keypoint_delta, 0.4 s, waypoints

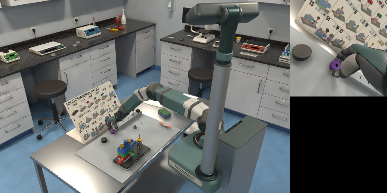R -224 1098 1481, 0 100 0, -70 0 71, 33, tips 15 20 125, 24 68 126, 6 69 126. Base. Camera 1125, 0 49 87, 100 0 0

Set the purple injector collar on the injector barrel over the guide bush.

R507482494487500512512500487t502520495i499491497m500491496 B500500500
